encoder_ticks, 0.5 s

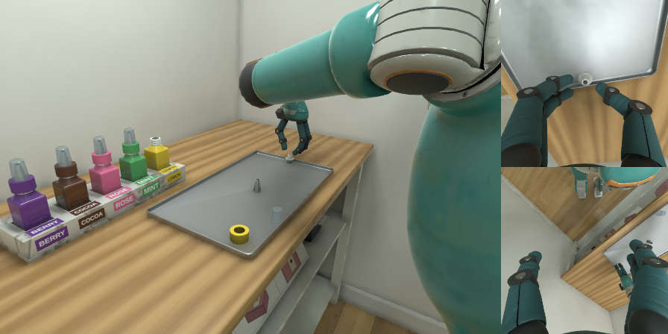R joints 111 53 -48 120 122 -108 11, 293 -84 1161, 0 0 -100, 0 100 0, 126, tips 0 -75 146, 12 74 147, -12 74 147. L joints 79 32 -55 66 -111 94 72, 575 117 855, 0 1 -100, 89 45 0, 33, tips 0 26 145, 12 -24 146, -12 -24 147. Torso joints 466. Base. Camera -246 528 1170, 87 -30 -39, -31 -95 3
3311,2646,1507,3417,3435,817,2178,126,0,-75,146,12,74,147,-12,74,147,2951,2413,1426,2796,787,3113,2866,33,0,26,145,12,-24,146,-12,-24,147,466,0,0,2048

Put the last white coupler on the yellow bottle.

3311,2646,1507,3417,3436,818,2178,126,0,-75,146,12,74,147,-12,74,147,2932,2400,1413,2767,773,3079,2849,32,0,26,145,12,-24,146,-12,-24,147,466,0,0,2048
